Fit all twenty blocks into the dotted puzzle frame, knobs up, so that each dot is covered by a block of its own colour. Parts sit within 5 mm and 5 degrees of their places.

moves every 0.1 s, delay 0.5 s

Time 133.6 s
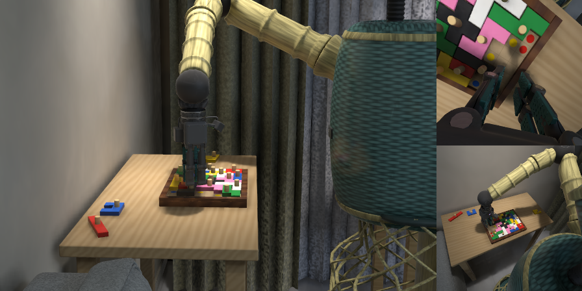C513 R483607630501600500523500403028e500495738

R460507488500494502500e491516481
R477506493500496502500
R490503497
hold
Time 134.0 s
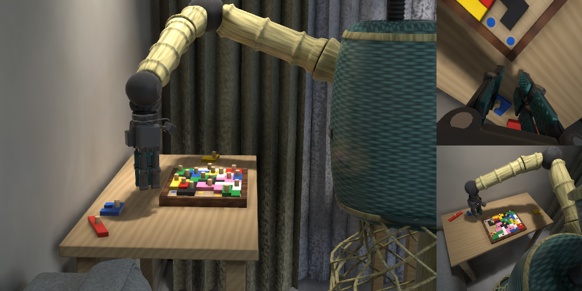C513 R454607622501600500538500408028e492506729

hold
hold
R500506498
R500512497500500500495
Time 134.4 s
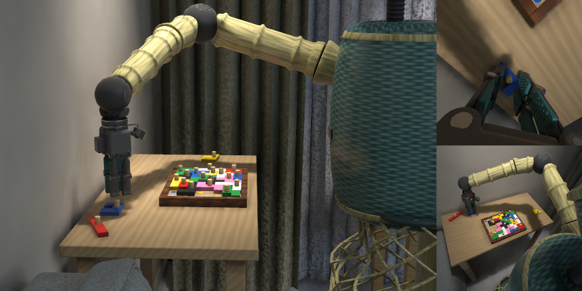C513 R439610618501600501546500411028e488513720

R500515498
R500513499499500500493
R501509500
R501505500500500500480
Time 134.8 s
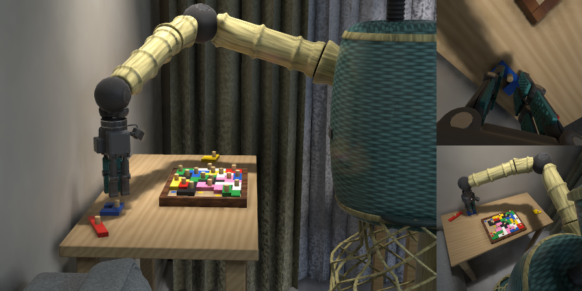C513 R438610617500600500546500411028e488513720

hold
hold
R500500500
R500499500
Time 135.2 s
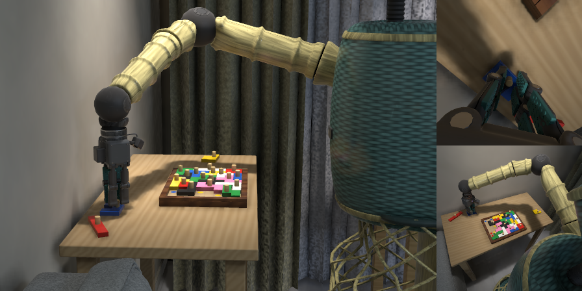C513 R438616617500600500546500411020e487516719

R501495500500502500500e501498502
R503488501500507500500e502495504
R506476504500517500500
R510468507500526500500
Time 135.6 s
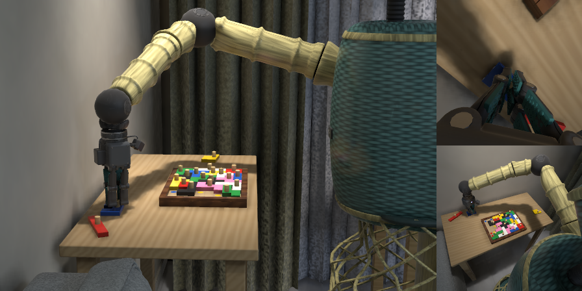C513 R438617617500600500546500411006e487516719

R513471509500534500500e512470508
R515481510500540500500e512473507
R515492510500542499500e511477505
R516497510500542499500e510479503
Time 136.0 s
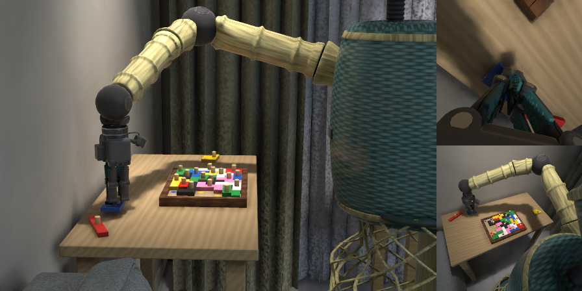C513 R439613617500600500539500408006e487515719

R516499510501542499500e510478501
R515499510500542500500e511477500
R515500510500543500500e512477499
R515499510500542499500e513477497
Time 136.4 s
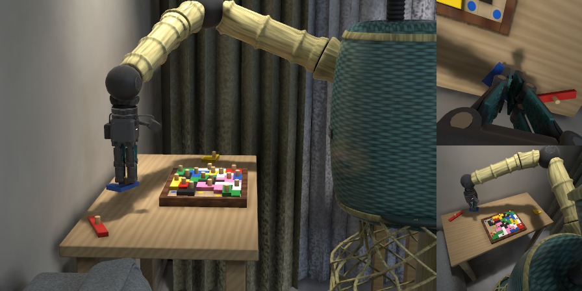C513 R445603621499600500485500401006e492503723

R515499510500542499500e514476496
R516499510500542500500e514475494
R516499510500542500500e515474492
R516499510500541499500e516474490
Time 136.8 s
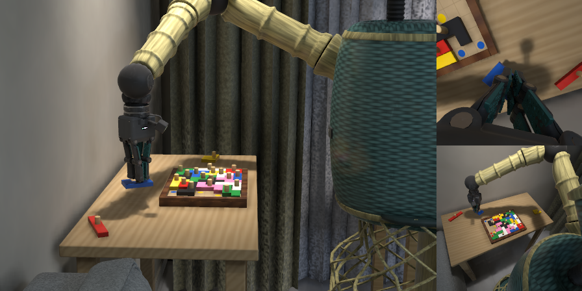C513 R452603626500600500428500430005e497493724

R515500510500542499500e517474488
R515500510501542500500e517475486
R516500510501542500500
R515500510500541499500
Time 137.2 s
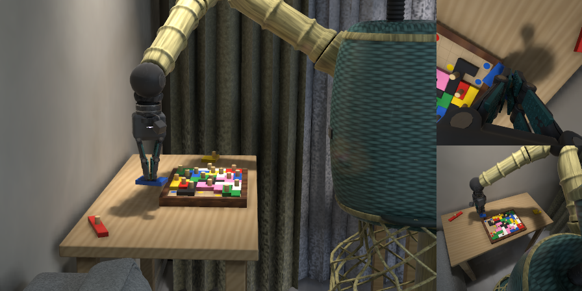C513 R459602631499600500401499488005e503482722

R514501509500537499500
R511503508500531500500
R507503505500520500500
R504502502500510500500
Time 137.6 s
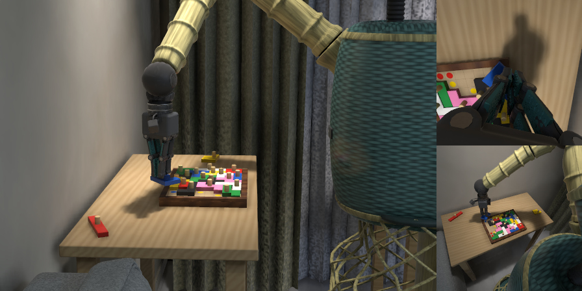C513 R466603635499600500414500550005e511470717

R501501501500504500500e500500499
hold
hold
R500503499500502500500
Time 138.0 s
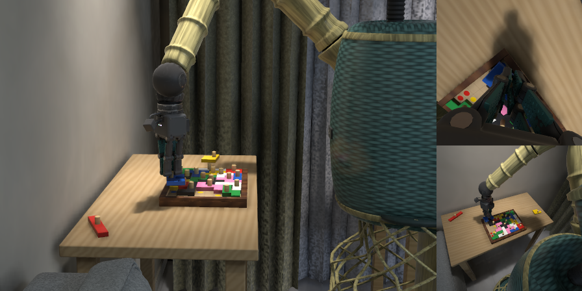C513 R471604639500600500450500587005e518460709

R500507499500504500500
R500510500500503500500
R500510500500502500500
R500509500
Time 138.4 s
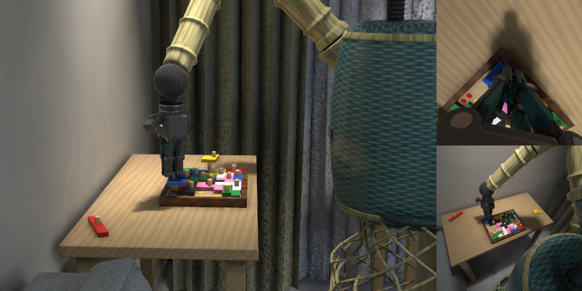C513 R472604640500600500455500589005e519459707

R500507500
R500506500
R500506500
R500505500
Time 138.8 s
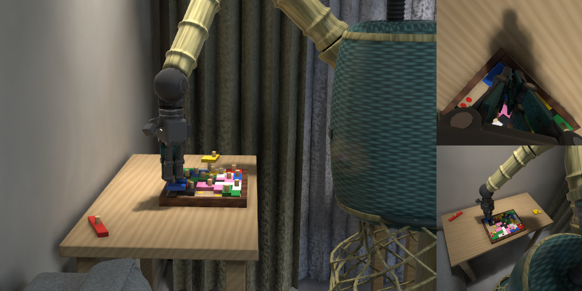C513 R472607639500600500459500591005e518460705

R500504499
R500503499
R500502500
hold
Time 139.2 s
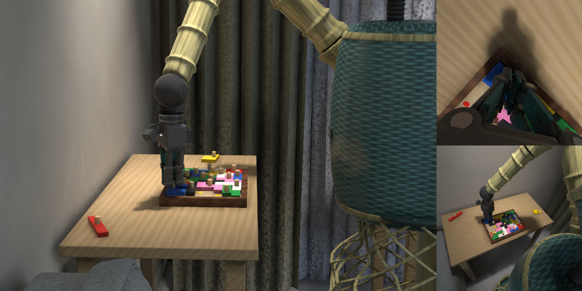C513 R471611639500600500460500591005e517462703

hold
R500501500500500500510
R500501500500500500507
hold
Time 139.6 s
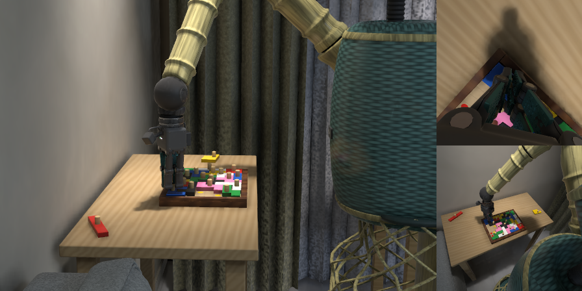C513 R471612639500600500460500591005e516462702

hold
R501496500
R501491500
R501488502
R501487506500499500500e506495512
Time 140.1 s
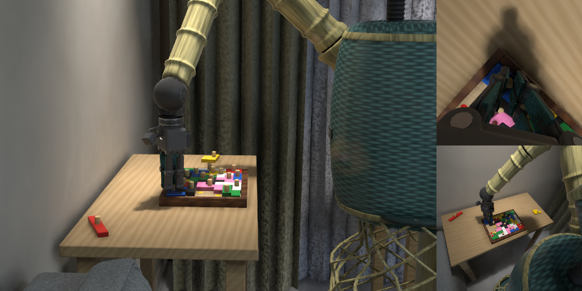C513 R471613639500600500460500591013e516463702

R504490517500497500515e507495521
R508495533500495500500e509495531
R512499547500492500500e511495541
R514500557500490500500e515496548
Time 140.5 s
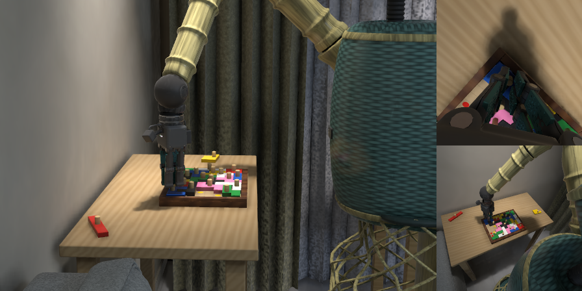C513 R472610640500600500460500592013e517462703

R515500562501489500500e519497553
R516500563501489500500
R516500564501489499500
R515500563501489499500e526503557
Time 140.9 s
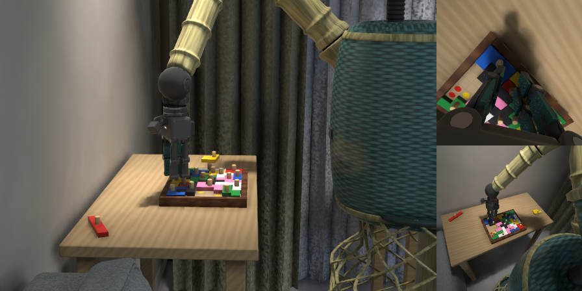C513 R474607650500600500454500589028e520459712

R515500564501489500500e530505557
R516500565501489500500e535506555
R516500563501490500500e537509554
R515500563501490500500e540511553
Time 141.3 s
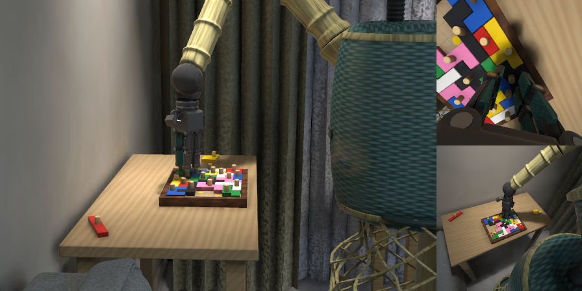C513 R481607677499600499440500580028e528458735

R516500563501489500500e544513550
R516500563502489499500e546516547
R514502559502490499500e543517541
R512505553501491500500e537516533
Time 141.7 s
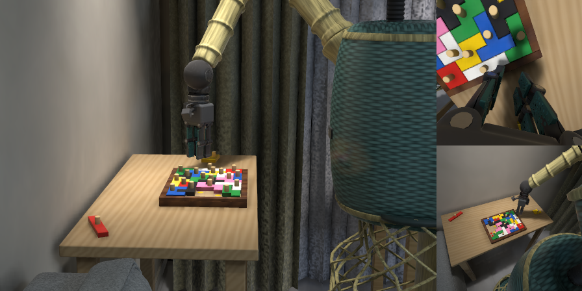C513 R488607705500600499427500569028e542460761

R509506540501493500500e526512522
R505505523e512507510
R501502510502499500500e503502502
R500500503e499499499
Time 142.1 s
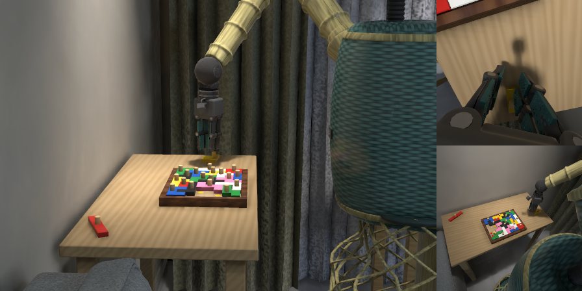C513 R495607732500600499417500556028e562467785

hold
hold
hold
hold
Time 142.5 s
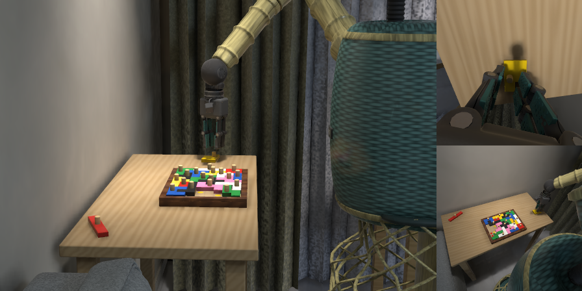C513 R498610747500600499413500549028e575474796

hold
R500499499
hold
hold
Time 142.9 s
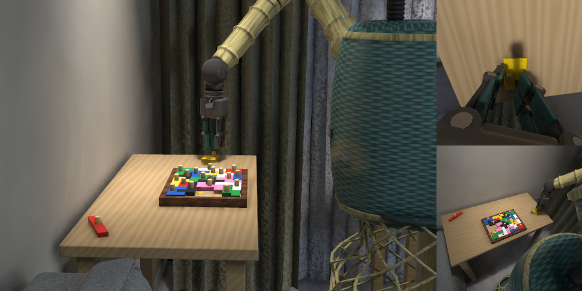C513 R498610747500600500413500549028e575473796

hold
R500506500
R500512500500500500495
R500514500
R500513500500500500493
R500509499
R500505499500500500480
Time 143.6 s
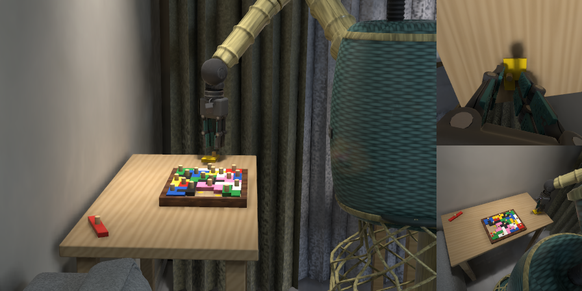C513 R498610747499600500413500549028e575473796

Re499503501
hold
hold
R500499499
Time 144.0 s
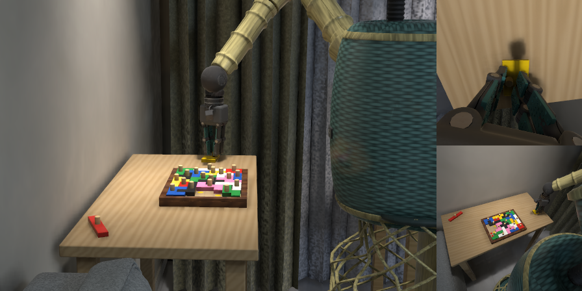C513 R498616747500600500413500549021e571475796

R500494496500501500500
R500488489500504500500
R500477474500510500500e497482483
R499468458500515500500e493473473
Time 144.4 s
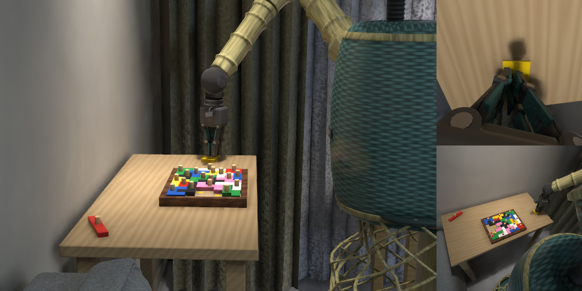C513 R498617747500600500413500549006e570475796

R498470445500519500500e483468461
R499480438500523499500e473469451
R498490435499524499500e466472444
R498497434499524500500e464475439
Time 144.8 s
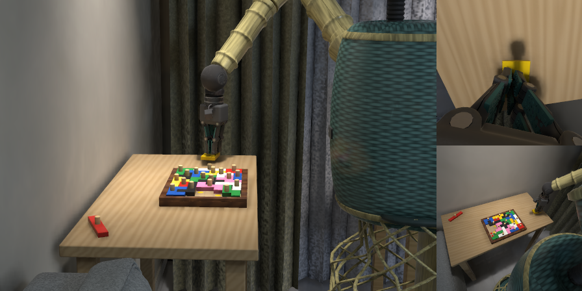C513 R498613744500600500415500553005e570473794

R498499434499524500500e466478436
R499500434498525500500e470482433
R498500435498524500500e475484433
R498500435499524500500e479488433
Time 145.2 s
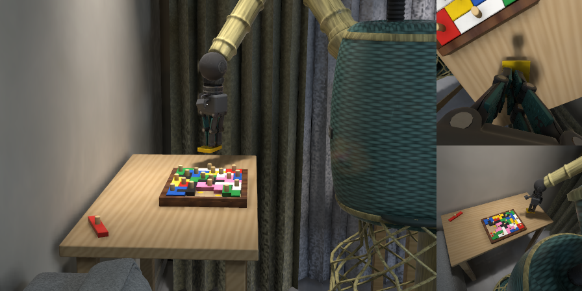C513 R498602720500600501435499576005e562460777

R498499435499524500500e484491434
R498499435499524500500e488493435
R498500435499524501500e491496436
R499501436498524501500e495499439
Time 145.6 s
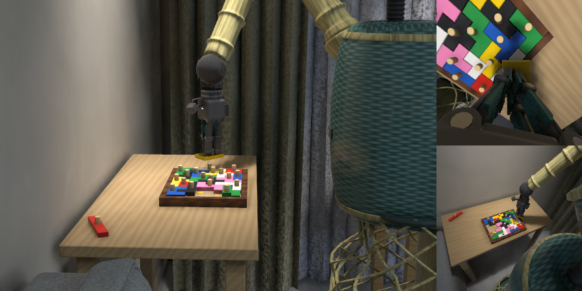C513 R497602691500600501468499595005e547449747

R499502442498522500500
R499503452499518500500
R498503468499511500500
R498502483499506500500
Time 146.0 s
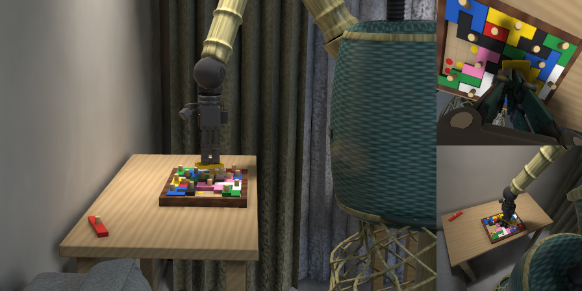C513 R496602663500600502504498600005e539444715

R500501494
R500500499499501500500
hold
hold
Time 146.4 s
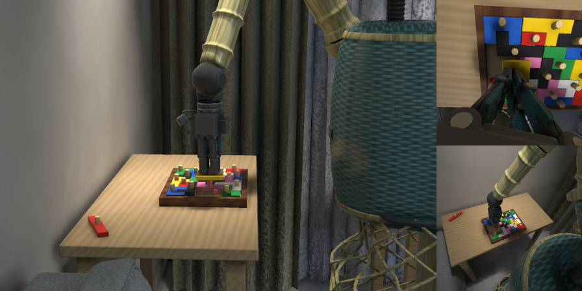C513 R496603640500600501533499594005e538444689

hold
hold
R500500500
hold
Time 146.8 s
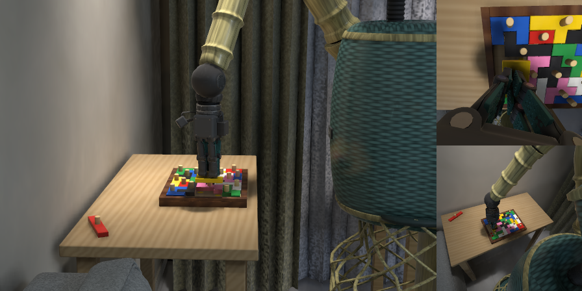C513 R495604637500600500536500593005e538445686

hold
R500504501500499500500
R500509501
R500512501500499500500
R500511500
R500509500
R500508500
R500507500
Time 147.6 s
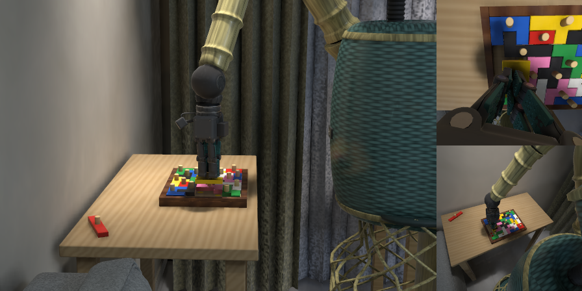C513 R495605638500600500536500593005e537445686

R500506500
R500505501
R500504501
R500503501
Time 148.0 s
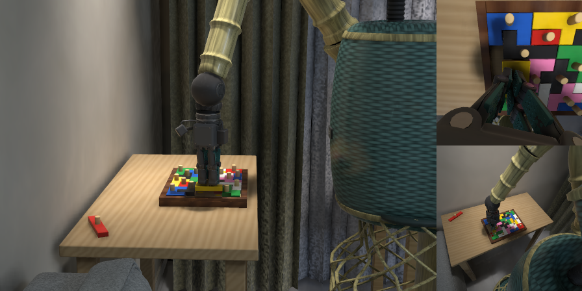C513 R495610638500600500535500594005e534447683

hold
hold
hold
R500500500500500500510
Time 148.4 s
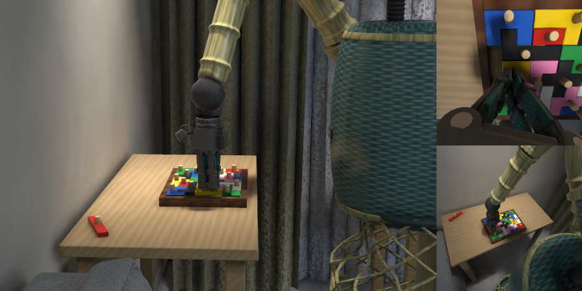C513 R495613638500600500535500594005e533449681

R500500500500500500507
hold
hold
R500499499
R501493499e502497507
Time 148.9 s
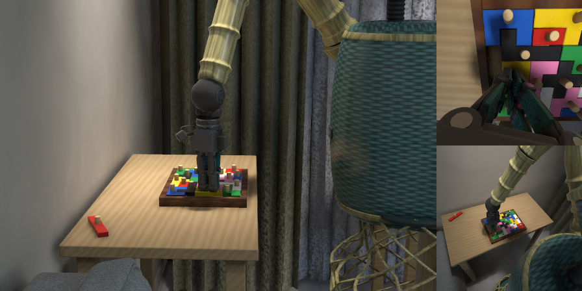C513 R495613639500600500535500594005e532449681

R500488499500501500500
R496485498500502500500
R490487492500504500515
R478493481500508500500
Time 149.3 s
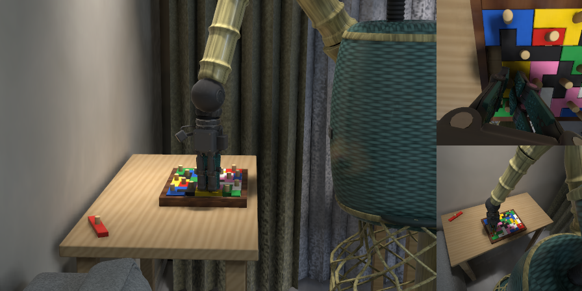C513 R495613639500600500535500594013e532449681

R466498472500512500500
R457500465500516500500
R453500461500518500500e482521472
R451501459500519500500e481524471
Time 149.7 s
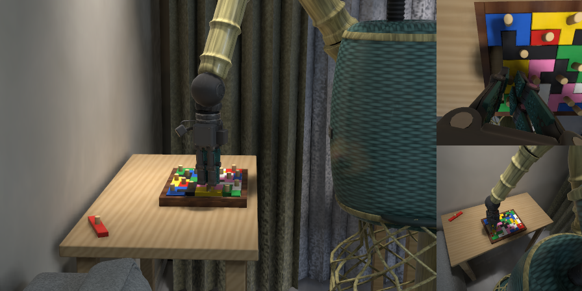C513 R495609638500600500536500593013e534447683

R450501459500519500500e480526473
R450500459500519501500e475530482
R450500459499519501500e471534490
R451501460499518501500e468539495
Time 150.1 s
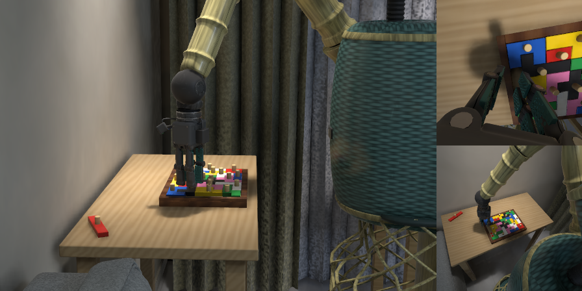C513 R481607627500600500552500585028e530452676

R452502462500518501500e465544500
R457505466500516501500e468544499
R464508473499513501500e475539496
R478507483499509502500e484526498
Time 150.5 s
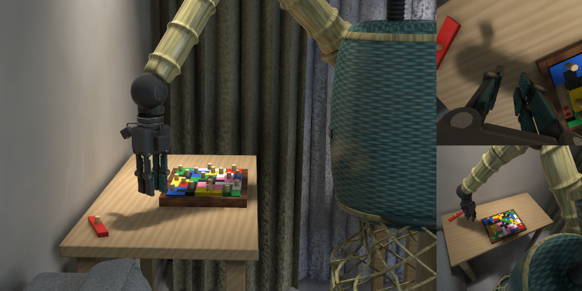C513 R459607608501600501575499567028e520464666

R490504492500504502500e492513501
hold
R499500500
hold
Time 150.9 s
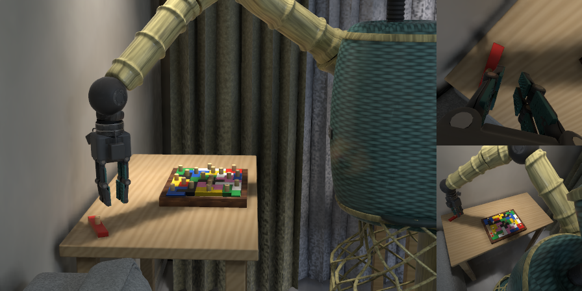C513 R438608592501600501589499545028e506483664

hold
R500506500
R500513500500501500495
R500516500
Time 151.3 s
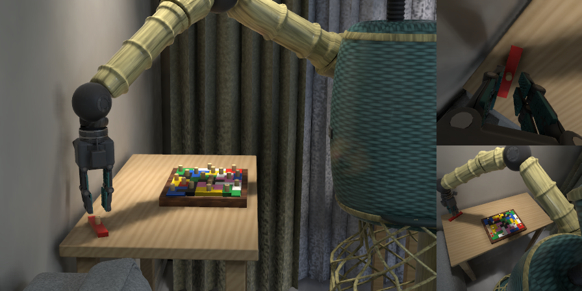C513 R432610587500600500593500537028e501491663

R500514500500500500492
R501509500
R500504500500500500480
R500501500
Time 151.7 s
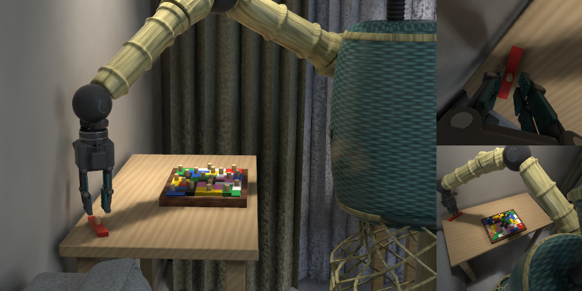C513 R432611587500600500593500537028e501491663

hold
hold
R501499501
R503495503500498500500
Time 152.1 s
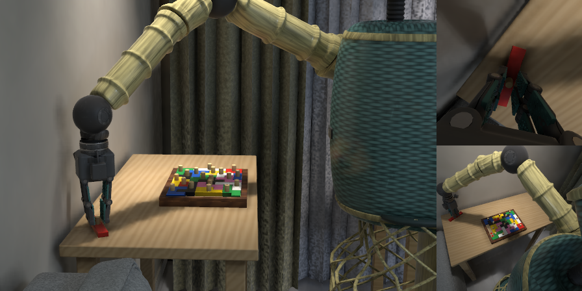C513 R432617587500600500593500537016e500494662

R508488506500496500500
R520476514500490500500e508474522
R532467522500483500500e513463534
R541470531500479500500e516460540
